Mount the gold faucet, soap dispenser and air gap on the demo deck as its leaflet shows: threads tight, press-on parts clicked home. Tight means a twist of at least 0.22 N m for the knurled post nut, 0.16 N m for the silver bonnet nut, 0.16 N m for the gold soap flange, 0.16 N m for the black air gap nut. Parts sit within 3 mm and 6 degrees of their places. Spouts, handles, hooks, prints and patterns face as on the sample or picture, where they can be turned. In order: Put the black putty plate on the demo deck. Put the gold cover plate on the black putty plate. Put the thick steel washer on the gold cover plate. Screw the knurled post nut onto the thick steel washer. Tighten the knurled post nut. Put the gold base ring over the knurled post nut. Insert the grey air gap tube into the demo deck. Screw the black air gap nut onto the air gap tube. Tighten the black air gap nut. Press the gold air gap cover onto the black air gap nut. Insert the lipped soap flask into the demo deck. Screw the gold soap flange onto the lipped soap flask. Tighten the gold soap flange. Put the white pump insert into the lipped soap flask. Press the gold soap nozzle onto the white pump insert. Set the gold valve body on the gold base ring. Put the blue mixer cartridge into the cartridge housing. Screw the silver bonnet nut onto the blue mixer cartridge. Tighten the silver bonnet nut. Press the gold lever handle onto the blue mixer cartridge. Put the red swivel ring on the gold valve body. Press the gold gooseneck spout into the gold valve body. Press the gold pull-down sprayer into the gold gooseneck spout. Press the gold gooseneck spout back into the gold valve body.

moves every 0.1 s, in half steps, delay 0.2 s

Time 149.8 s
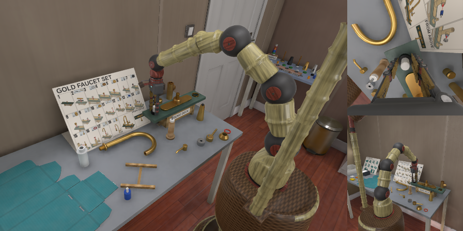C535 R496670506501600500478500597040e569550449

R503498503500570500500
R503498503500518500500
R503498503500468500500
R503496500500424500500
R504494498502398501500
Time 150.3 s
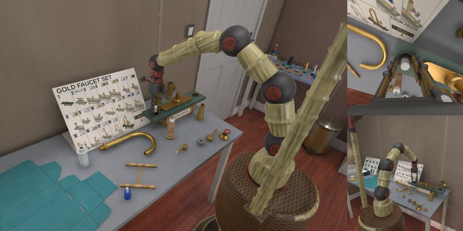C535 R496671507501600500525500597049e569550449

R504494498502386501500
R504496498500384500500
R503498500500386500500
R503498500500386500500
R503496500500386500500
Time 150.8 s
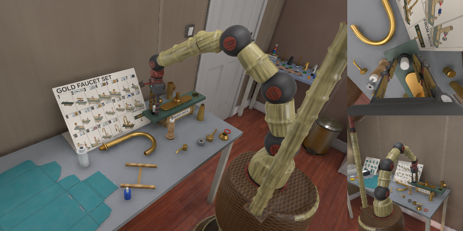C535 R496671506501600501435500576049e570550449

R503496500500384500500
R503496500500384500500
R503498500500384500500
R503496500500386500500
R503496500500386500500
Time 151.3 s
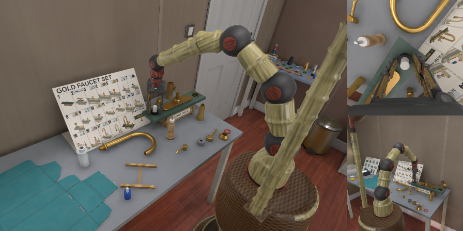C535 R496671506501600501401501484049e570550449

R503496500500386500500
R503496500500384500500
R503496500500384500500
R503496500500384500500
R503498500500386500500
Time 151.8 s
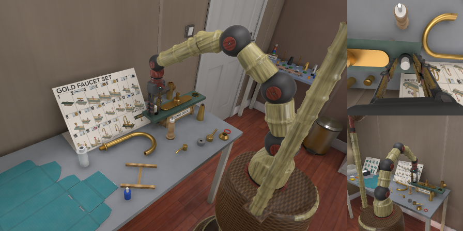C535 R497671506501600500461501408049e570550449

R503498500500386500486
R503496500500386500500
R503496500500388500500
R503496500500404500500
R501496498500428500500
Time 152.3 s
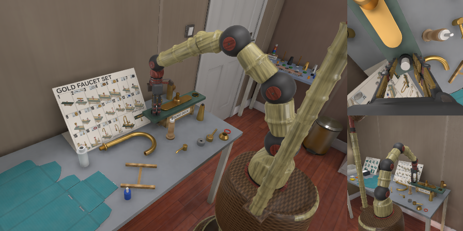C535 R497671506501600500557500418049e569550449

R501496498500460500500
hold
hold
R503496500500500500494
hold
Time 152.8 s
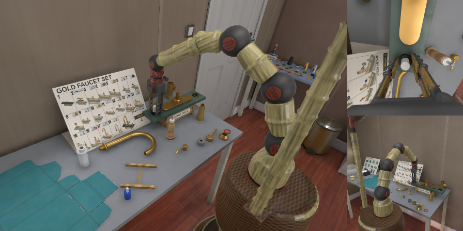C535 R497671506501600501581499441040e569550449

hold
R503496500500524503500
R503496500502552501500
R502496501500580500500
R502496501500600500500
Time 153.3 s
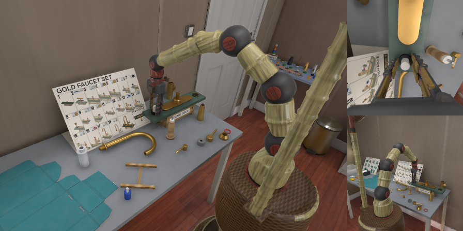C535 R497671506501600501570500429040e569550449

R502496501502610501500
R502496501502612501500
R502496501502612501500
R502496501502612501500
R502496501502612501500
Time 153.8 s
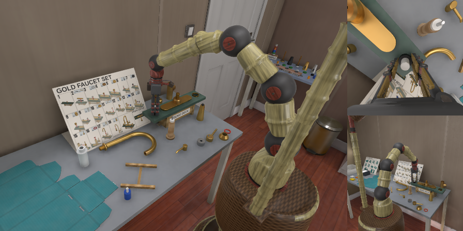C535 R497671506501600500475500403040e569550449

R500496503502612501500
R500496503502614501500
R500496503502614501500
R500496503502614501500
R502496501500612500500
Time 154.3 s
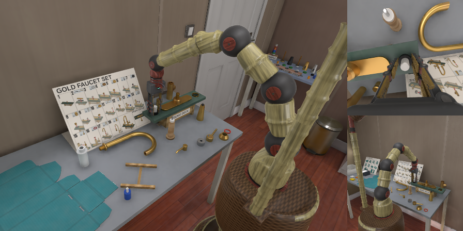C535 R497671506501600500410501457040e569550449

R500496503502596501500
R502496504502574501500
R502496501502544501500
hold
hold
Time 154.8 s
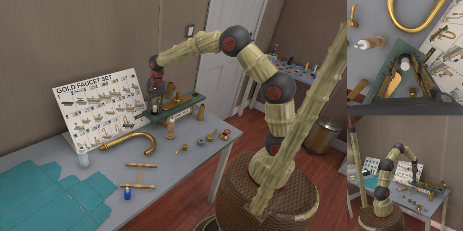C535 R497671506501600500404501528040e569550449

hold
R503496500500500500500
hold
hold
hold
hold
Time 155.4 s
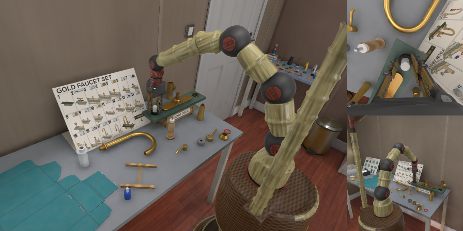C535 R497671506501600500404501528040e569550449

hold
hold
hold
R503496500500500500515
hold
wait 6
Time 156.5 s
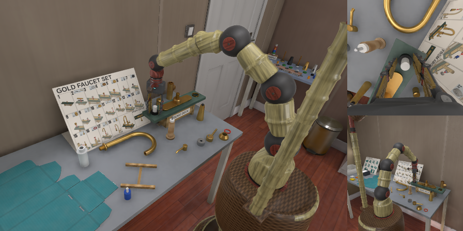C535 R497671506501600500404501528055e569550449

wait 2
R502484501502502501500
R502468504502502501503
R502442507
R505428512
R505430528
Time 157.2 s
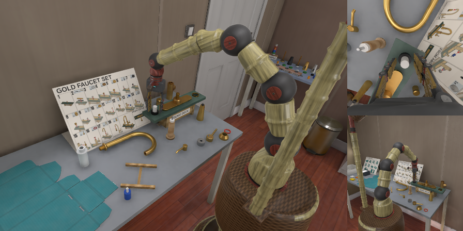C535 R496663507501600501404501529055e571548448

R509450546
R508482572
R508510590
R507528604
R504532608
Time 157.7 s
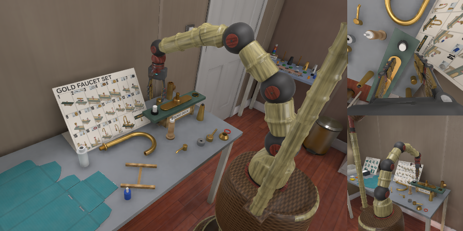C535 R498657523501600500404501529058e571550454

R504536608
R507538607
R511544605
R512548601
R513552594503500503500
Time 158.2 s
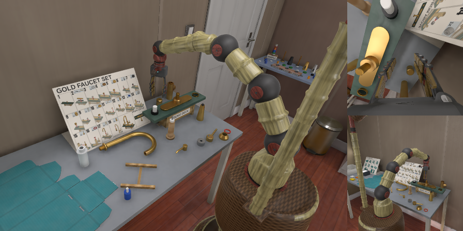C535 R499667548501600499404502529058e566567472

R514552587
R512544573
R510536557503500503500
R506524536
R505512522
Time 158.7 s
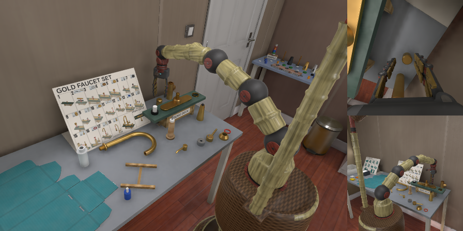C535 R502680569500600500404500529058e564586486

R504502508
R503498503
hold
hold
hold
hold
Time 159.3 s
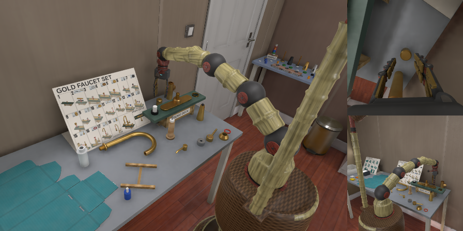C535 R503682572500600501404500529058e564590488

hold
hold
hold
R501496496
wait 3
R501502496
R499512494500498500500
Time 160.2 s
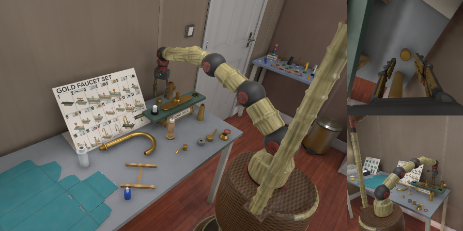C535 R503682572500600501404500529058e564589488

R496530492
R495542493
R498544496
R501536498500500500477
R504522498
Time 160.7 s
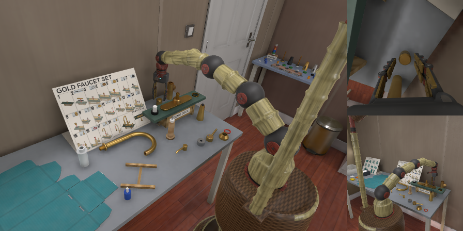C535 R501690571500600501404500528058e563593488

R504514498
hold
R503500497
hold
R503498497500500500490
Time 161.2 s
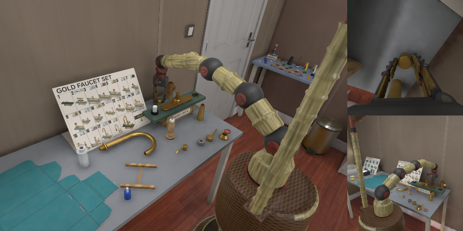C535 R501694571500600501404500528040e563595489

hold
hold
hold
hold
hold
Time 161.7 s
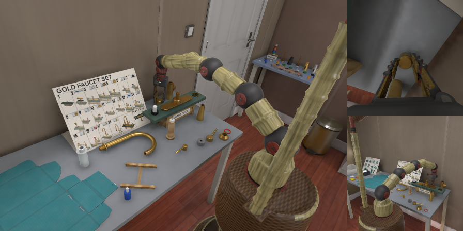C535 R501694571500600501404500528039e563595489

R503486497
R503470497
R500446487
R500430472
R498422443
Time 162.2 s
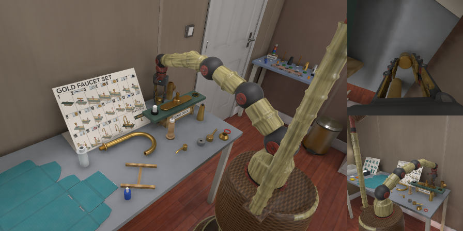C535 R501690570500600500404500528039e563592488

R495424421
R490426409
R490426409
R490426411
R495426412
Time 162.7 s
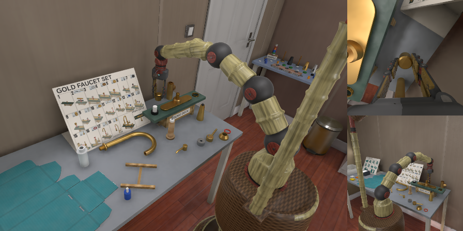C535 R499669550500600502404500528039e566570474

R497432407
R500438403
R501438402
R504440404
R504448410
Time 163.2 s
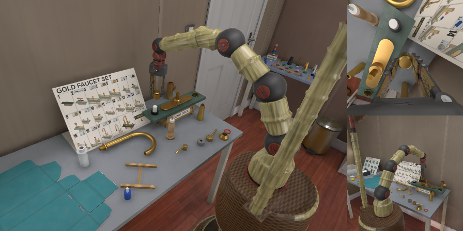C535 R497653526500600502404500528039e571552457

R504464417
R502488432
R501510446
R501520464
R502514478
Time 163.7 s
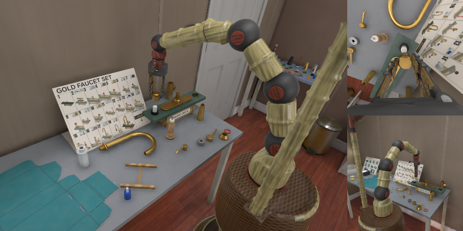C535 R497650508500600501404500528039e575544446

R502504491
R503498497
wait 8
R504498501
hold
hold
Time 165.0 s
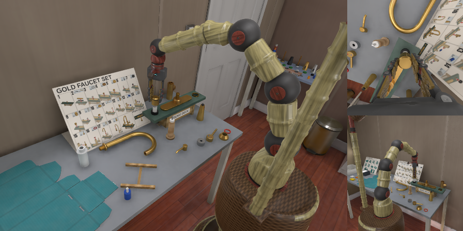C535 R497652506500600501404500528039e575544445

hold
R503504500502498501500
R503510500
R503516500
R502516501499500502500
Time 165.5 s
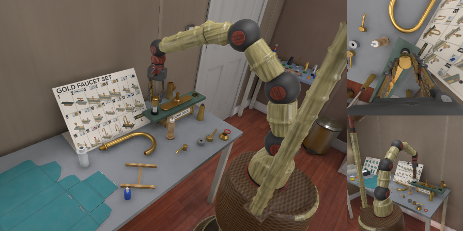C535 R497654506500600501404500527039e575544445

R502522501
R503528500
R503532500
R503528500
R503520500
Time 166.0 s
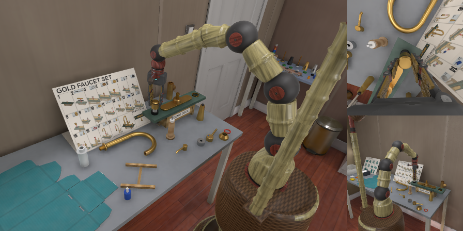C535 R497660507500600501404499527039e573546446

R503514500
R503512500
R503516500
R503520500
R503522500
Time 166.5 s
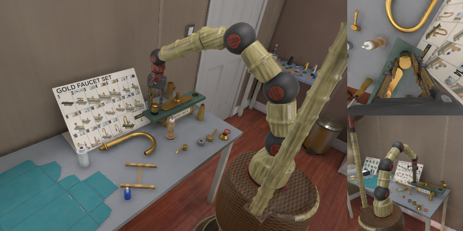C535 R497663506499600501404499527039e572547447

hold
hold
R503514500
R503504500
R504498501502500501500
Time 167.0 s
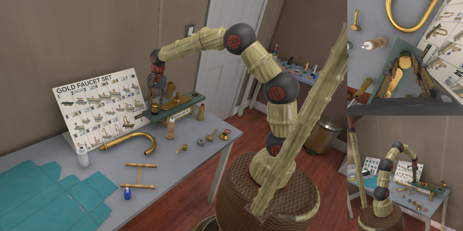C535 R497663506500600501404499527039e571548448

R504490501
hold
hold
R504494498
R504494498500500500500
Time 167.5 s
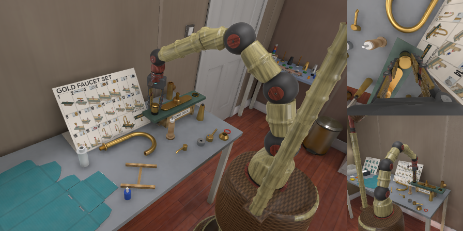C535 R497663506499600501404499527039e572547447

hold
hold
R503496500
hold
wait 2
R503496500500500500515
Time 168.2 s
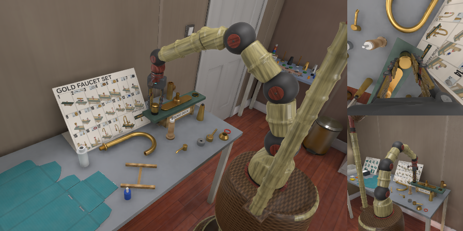C535 R497663506500600501404499527039e572547447

hold
hold
hold
hold
hold
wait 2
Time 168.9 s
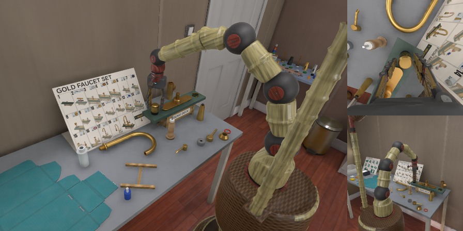C535 R497663506500600501404499527054e572547447

R503482500
R503466500500500503489
R503444500
R504434495
R495432488500498500500
R479440475500496500500
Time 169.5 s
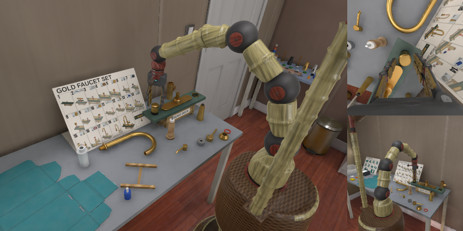C535 R497654506498600501404498527051e575544445

R462464455501492498500
R446488440500490497500
R435512428498486499500
R430522424499486502500
R430526421499486502500
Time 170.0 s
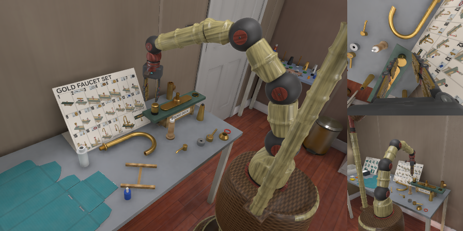C535 R487647496500600502402499522043e571544440

R430520421499486502500
R429514420499486502500
R427510419500484500500
R427508419500484500500
R427508419499486502500
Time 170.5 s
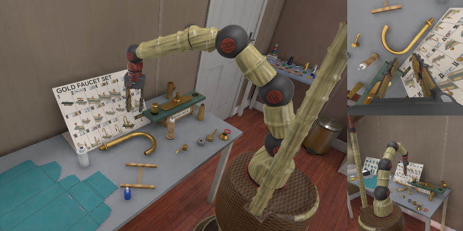C535 R466653474500600501400500507043e559550434

R429510420499486502500
R429514420499486502500
R426516420499486502500
R426516420499486502500
R426512420499484502500
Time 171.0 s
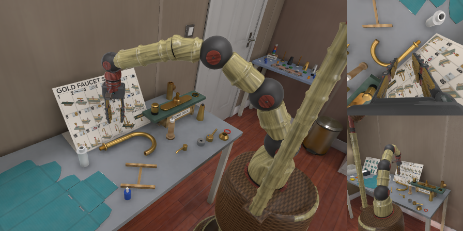C535 R446657454500600501400500495043e545559427

R429510420499484502500
R432510423499486502500
R438514430499486502500
R449516442499488502500
R463516454499492502500
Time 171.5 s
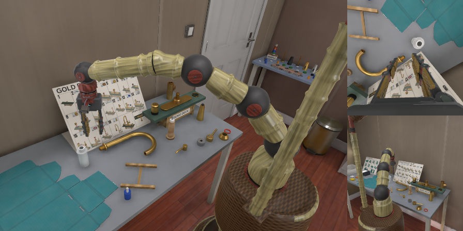C535 R427661435500600501402501482043e531575419

R477510471499494502500
R487506481
R496500492
hold
hold
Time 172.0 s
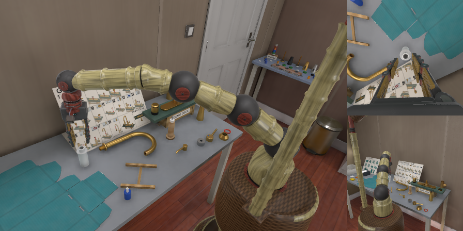C535 R420665427500600500403500477043e525584416

hold
hold
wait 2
R504506501
R504518501
R504534501501498498500
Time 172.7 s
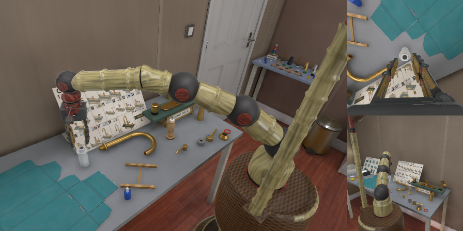C535 R420666427500600500403500477043e525584416

R504542501501498498476
R506536499
R506520499
R504502501
R506498499
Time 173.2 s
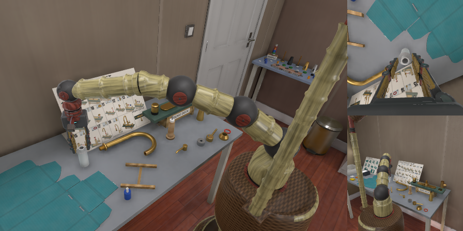C535 R420675428501600501403501476038e524587416

hold
R504498498499500502489
hold
hold
hold
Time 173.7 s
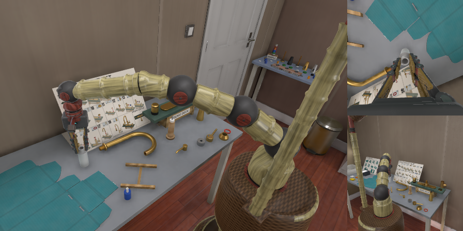C535 R420675428500600500403500476025e524587416

hold
hold
hold
hold
R504486501
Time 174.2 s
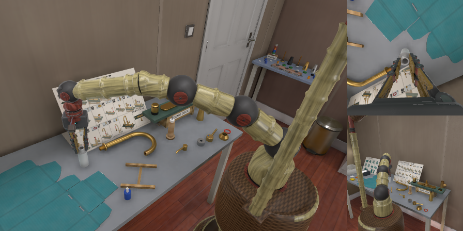C535 R420675428500600500403500476025e524587416

R506472502
R515454507500498500500
R530448517500496500500
R553446536500490500500
R573452553500486500500
R587458562500482500500
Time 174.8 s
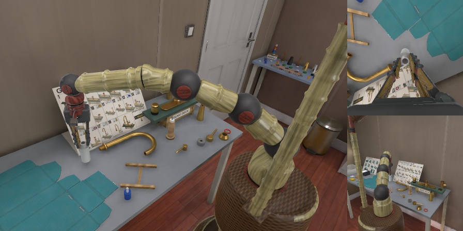C535 R427665433500600500404500471025e529577417

R591464565501482498500
R591468565500482497500
R591470565500482497500
R590470567500482497500
R591468565500482497500
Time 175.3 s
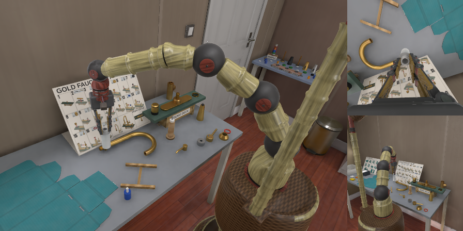C535 R447657447500600500409500458025e547557424

R590466567500482497500
R590464567500482497500
R590464567500482497500
R588464566500484497500
R587464567500484497500
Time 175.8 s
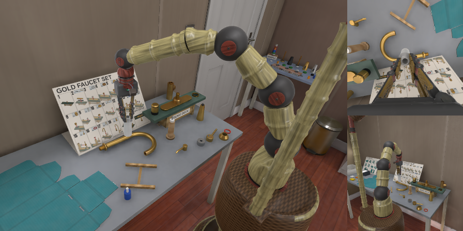C535 R470650464501600499417500444025e563545429

R587462567498484499500
R587466570498482499500
R587466570500482497500
R586472572500484497500
R585474573501484498500
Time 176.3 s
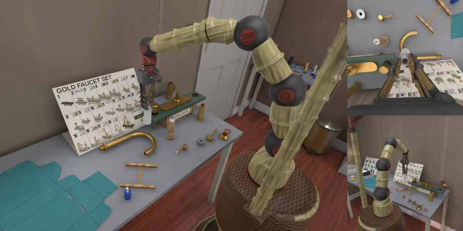C535 R493642481502600498427500432025e578537432

R585478576500482500500
R587478577500482500500
R585482579500482497500
R583482579501484498500
R579484581501484498500
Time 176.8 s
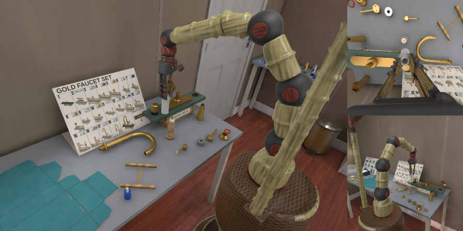C535 R514637500503600497438499422025e589534436

R579484584500484500500
R576484587501482498500
R572484588503482500500
R568484590503484500500
R567484592502484501500
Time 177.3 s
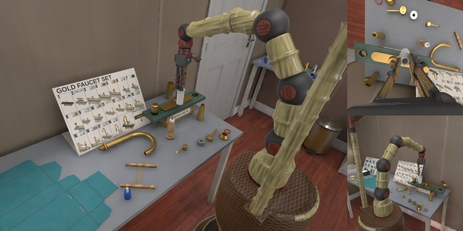C535 R536633523503600497452499412025e595534443

R564490595502484501500
R562496598503484500500
R556508598503484500500
R552516597504484501500
R546528592503486503500
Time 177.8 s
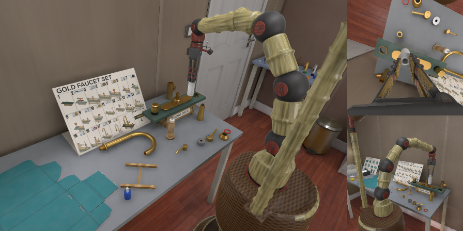C535 R552633548503600498465499406025e598538456

R539532584505486504500
R531534570503488503500
R522530552503492503500
R513522531503494503500
R507512516
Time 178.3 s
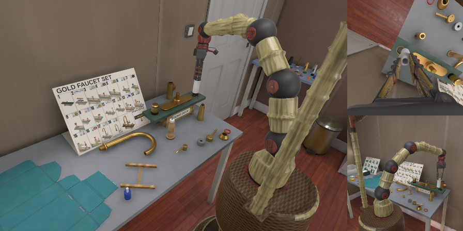C535 R560641566501600499474499403025e599547470

R503502505
hold
hold
hold
hold
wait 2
